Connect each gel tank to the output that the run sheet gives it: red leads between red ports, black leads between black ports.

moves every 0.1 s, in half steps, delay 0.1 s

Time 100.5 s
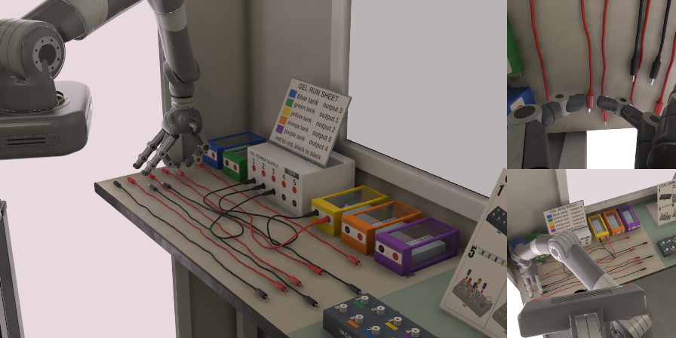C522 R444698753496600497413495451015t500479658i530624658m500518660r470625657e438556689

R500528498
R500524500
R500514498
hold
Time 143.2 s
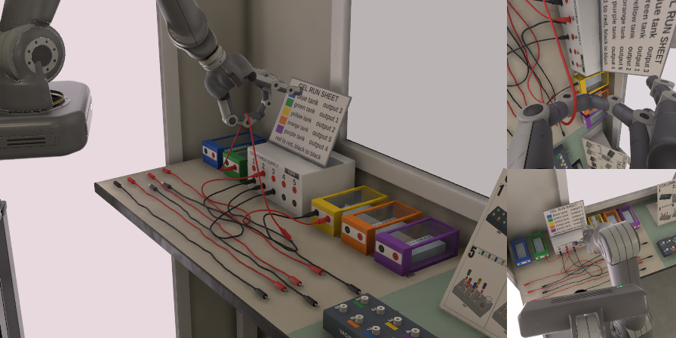C522 R500637677556580524573439532000t500489659i530594676m500507662r470602674e419495639

R499488498
R500488498
R500488498
R499488498
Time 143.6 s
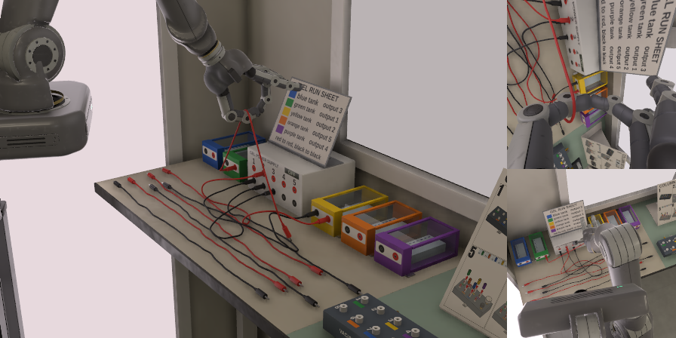C522 R500634677556580524573439532000t500489659i530594676m500507662r470602674e417494637

R499492498
hold
R500498500
R500498500
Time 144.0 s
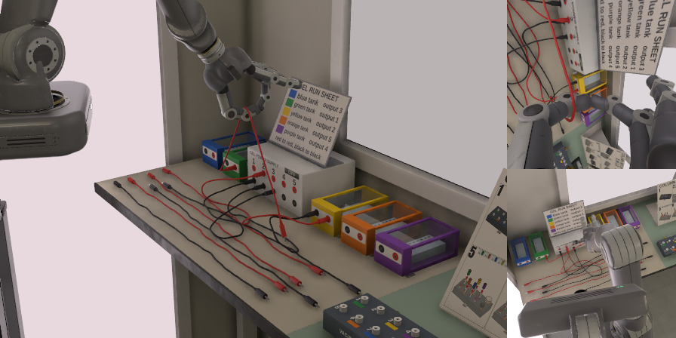C522 R499633677556580524573439532000t500489659i530594676m500507662r470602674e416493636

hold
hold
hold
hold
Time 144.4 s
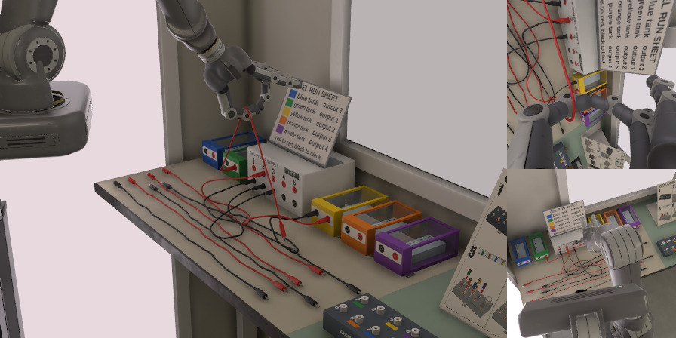C522 R499633677556580524573439532000t500489659i530594676m500507662r470602674e416493636

R500498498
hold
hold
hold
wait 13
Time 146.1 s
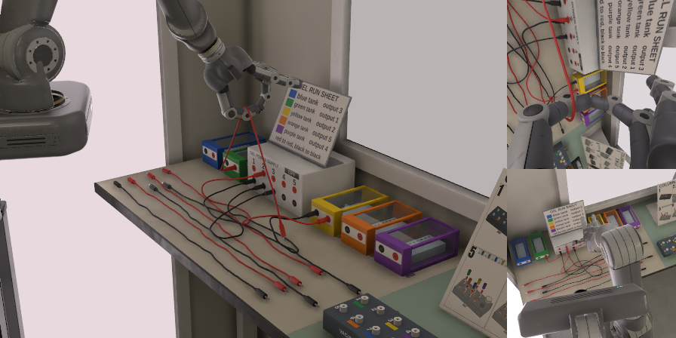C522 R499633677556580524573439532000t500489659i530594676m500507662r470602674e416493636

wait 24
R502484500
R505470503502496500500
R505464503
R506462501500496502500
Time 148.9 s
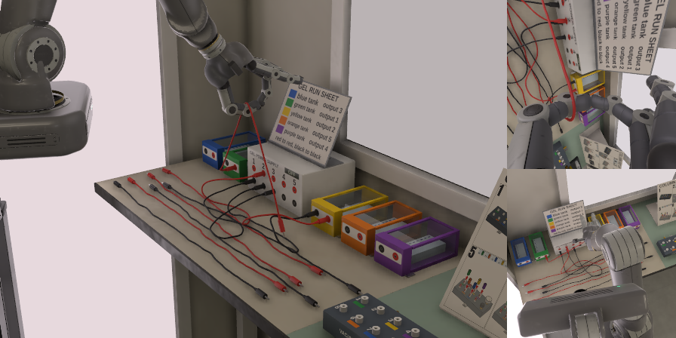C522 R500629677555579525572439533000t500489659i530594676m500507662r470602674e414492634

R507462504500494502500
R509462506500494500500
R514470511500492500500
R518478521500490500500
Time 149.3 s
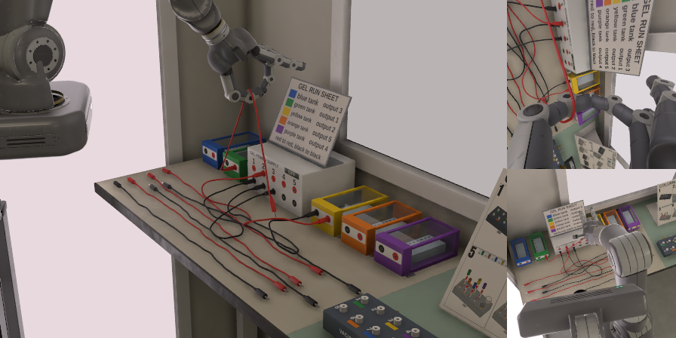C522 R502621678554580527571440535000t500489659i530594676m500507662r470602674e409490630

R519488525500490500500
R518494527500488500500
R518496527500488500500
R518496527500488500500
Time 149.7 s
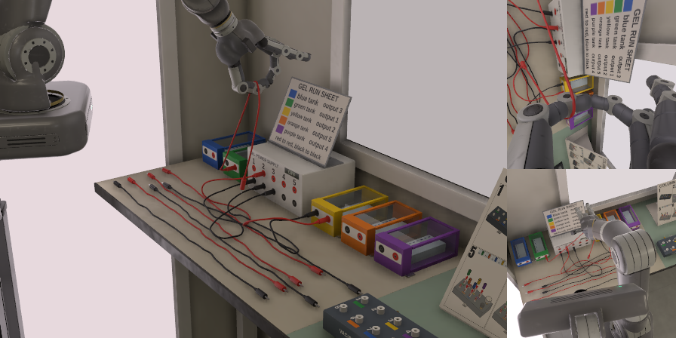C522 R505619684552580531568440541000t500489659i530594676m500507662r470602674e413490628

R518498527500488500500
R520498527502488500500
R518498527502490500500
R515500522500492500500
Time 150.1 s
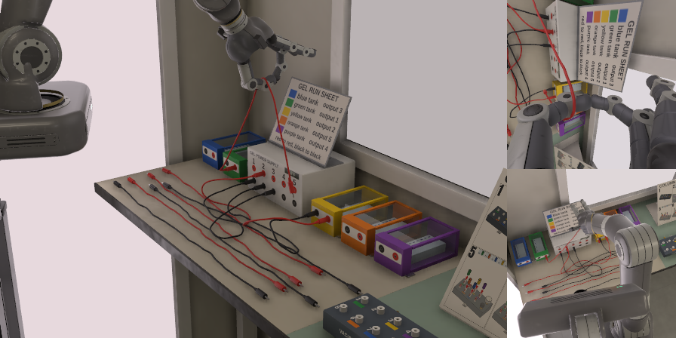C522 R510618690549580535564439547000t500489659i530594676m500507662r470602674e419492626

R508500516500494500500
hold
hold
hold
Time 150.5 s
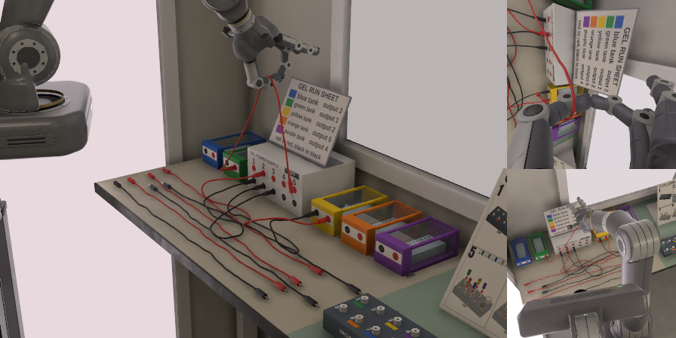C522 R512618693547580537562440550000t500489659i530594676m500507662r470602674e423493626

hold
hold
hold
R498500500
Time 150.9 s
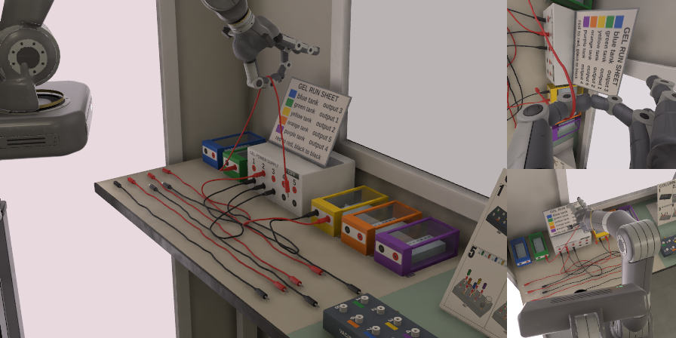C522 R512618693547580537562440550000t500489659i530594676m500507662r470602674e423493625

hold
hold
hold
hold
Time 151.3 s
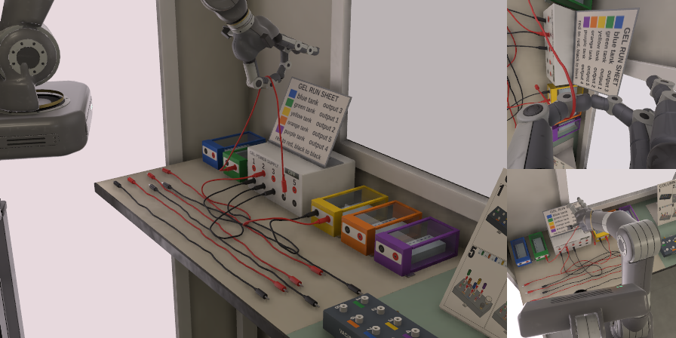C522 R512618693548580537562439550000t500489659i530594676m500507662r470602674e423493626

hold
hold
hold
hold
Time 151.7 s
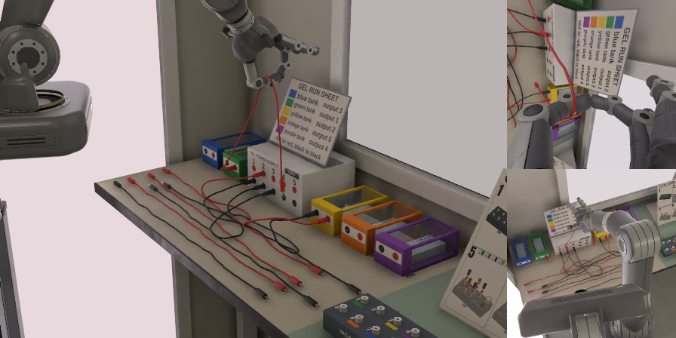C522 R512618693548580537562439550000t500489659i530594676m500507662r470602674e423493626

hold
hold
hold
hold
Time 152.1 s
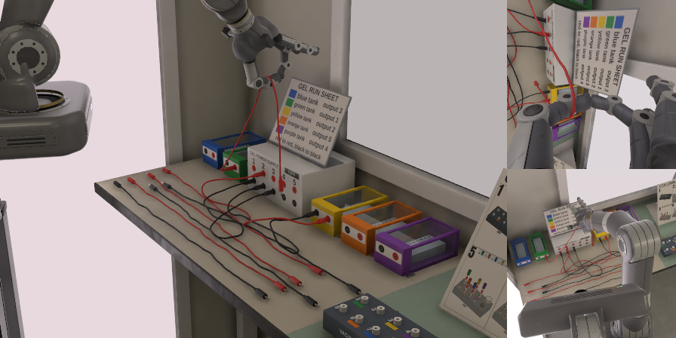C522 R512618693548580537562439550000t500489659i530594676m500507662r470602674e423493626

hold
hold
hold
hold
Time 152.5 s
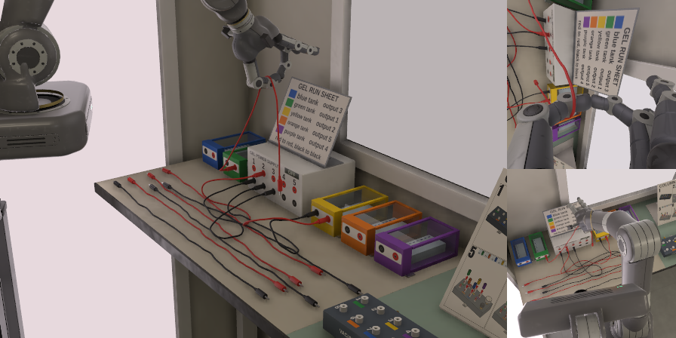C522 R512618693548580537562439550000t500489659i530594676m500507662r470602674e423493626

hold
hold
hold
hold
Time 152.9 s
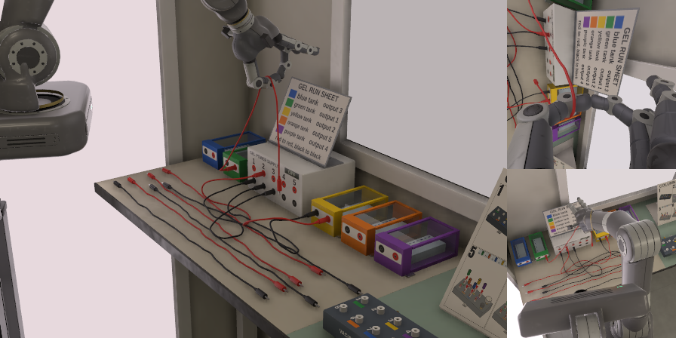C522 R512618693548580537562439550000t500489659i530594676m500507662r470602674e423493626

hold
hold
hold
hold
hold
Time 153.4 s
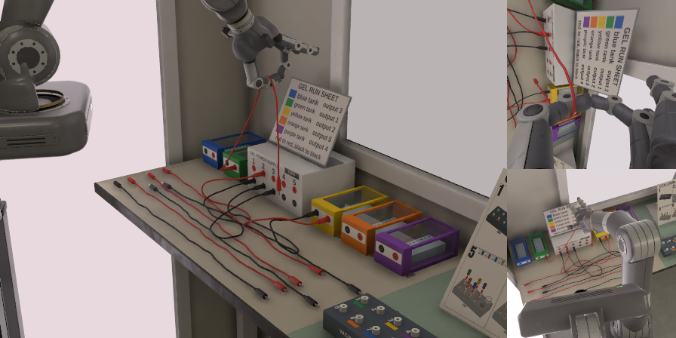C522 R512618693548580537562439550000t500489659i530594676m500507662r470602674e423493626

hold
hold
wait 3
R496512509500496500500
R490526516500492500500
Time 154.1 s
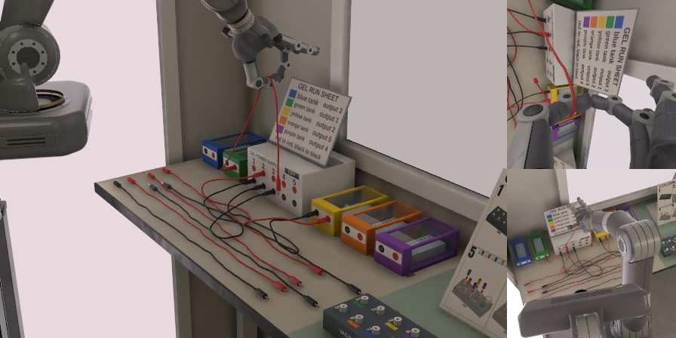C522 R512618693547580538562439550000t500489659i530594676m500507662r470602674e423493626

R490534518500490500500
R487536520500490500500
R487536520500490500500
R487536522500490500500
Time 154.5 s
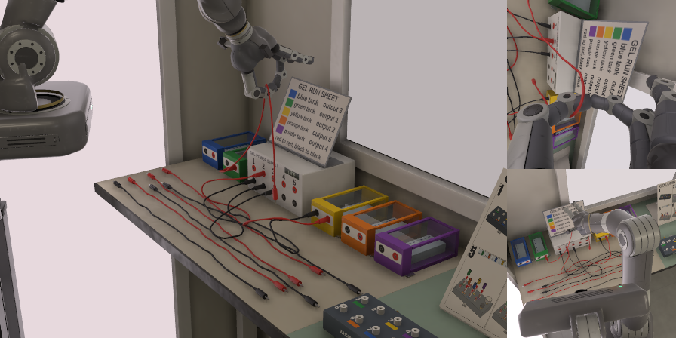C522 R509626698545580541558440554000t500489659i530594676m500507662r470602674e429496626

R487536520500490500500
R488536518500490500500
R489536512502490500500
R488534505502490500500
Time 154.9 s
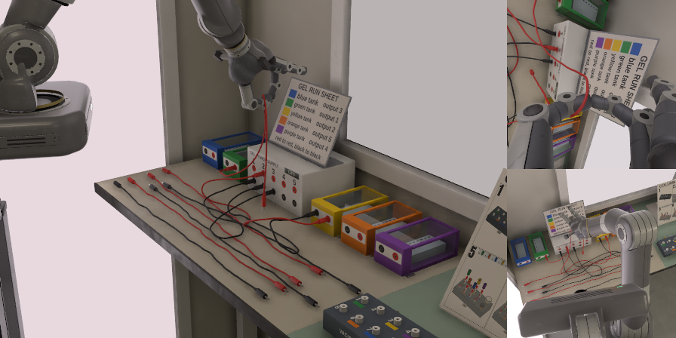C522 R506634702541580544554440559000t500489659i530594676m500507662r470602674e436500628

R487534495500488500500
R481534485500488502500
R474528471500488502500
R468522460500488502500
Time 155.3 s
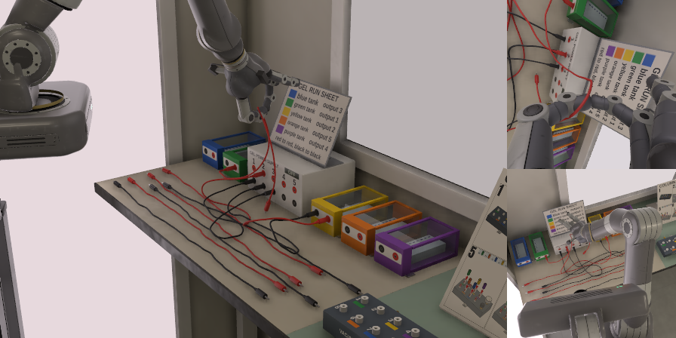C522 R503642700537580547549440563000t500489659i530594676m500507662r470602674e443504624

R463522454500490502500
R463524454498490501500e513508452
R463526454498490501500e515510454
R465530455498490501500
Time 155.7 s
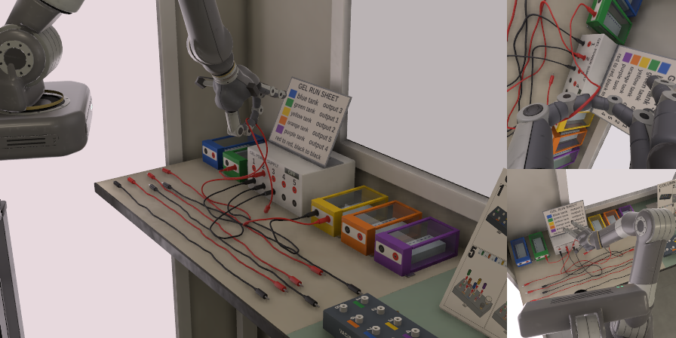C522 R495647691532581549544441568000t500489659i530594676m500507662r470602674e447505614

R463534454497492503500
R463536454495492503500
R463538454495492503500
R465540455495492503500
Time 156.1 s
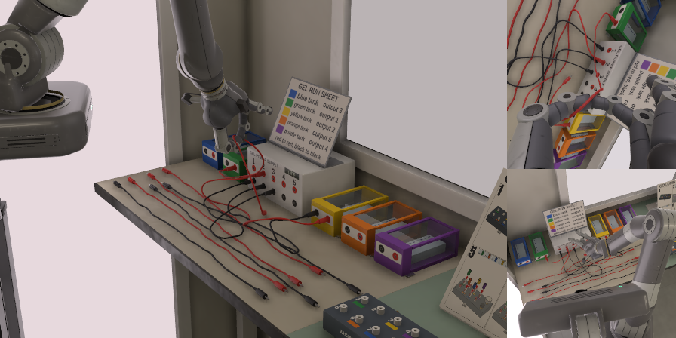C522 R487654680528583549540444572000t500489659i530594676m500507662r470602674e450508607

R469542458495492503500
R468546460493494504500
R470550462493494504500
R471552464493494504500
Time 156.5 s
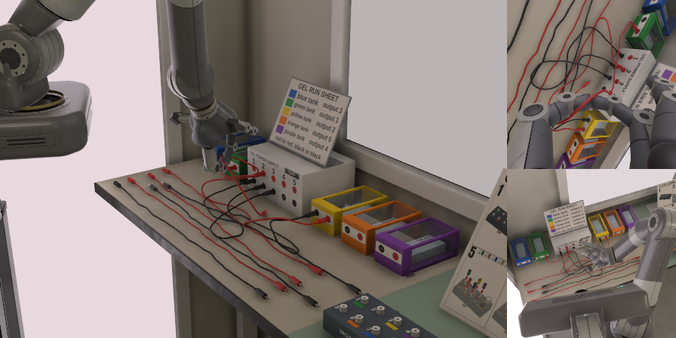C522 R479664671523585547537448577000t500489659i530594676m500507662r470602674e455512604

R473552465491494504500
R477552468491494504500
R480554473491496504500
R483556477491498504500
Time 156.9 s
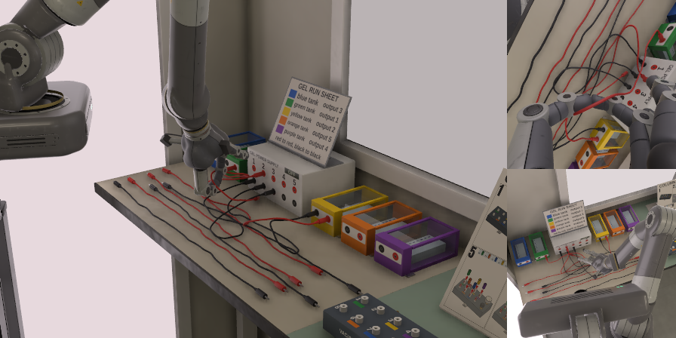C522 R473676664518588543535453581000t500489659i530594676m500507662r470602674e461519605

R486556482491498504500
R487556485489498504500
R489556485489498502500
R489554485491498502500
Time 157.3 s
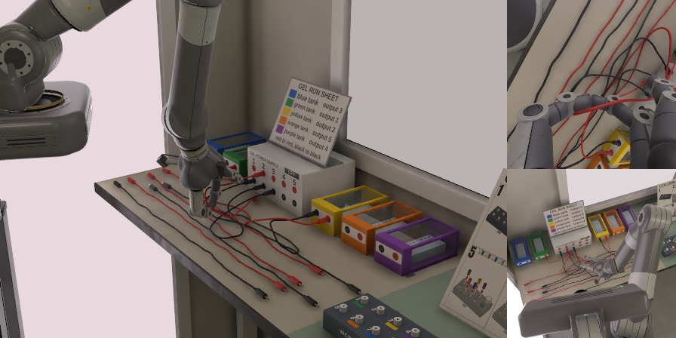C522 R470689660515592537535460585000t500489659i530594676m500507662r470602674e468528611

R491548486491498504500
R493538488493498503500
R493522494496498501500
hold
